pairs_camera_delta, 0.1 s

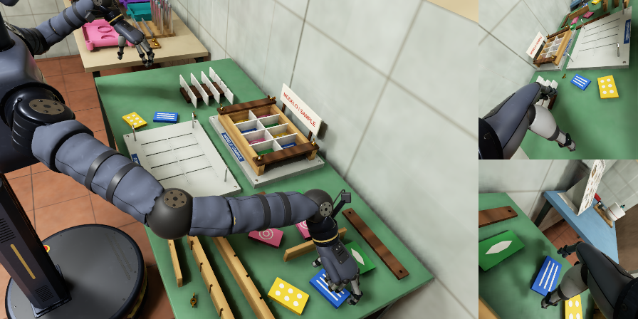R 230 294 822, -9 72 68, 66 56 -51, 96, tips 15 -9 124, 24 103 125, 6 103 126, -10 40 66, -22 39 60. L -397 -374 1267, -8 73 68, -95 -27 18, 96, tips 15 12 123, 21 -106 124, 4 -106 125, -13 -107 122, -28 -104 102. Base. Camera 801, 9 -73 -68

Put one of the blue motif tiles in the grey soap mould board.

R: position x=-1 y=+6 z=+6 thumb thumb_x=+0 thumb_y=+0 thumb_z=+0 index index_x=+0 index_y=+0 index_z=+0 middle middle_x=+0 middle_y=+1 middle_z=+0 ring ring_x=+0 ring_y=+0 ring_z=+0 little little_x=+0 little_y=+1 little_z=+0 | L: position x=+0 y=+0 z=+0 | base forward=+0 left=+0 turn_left=+0.0
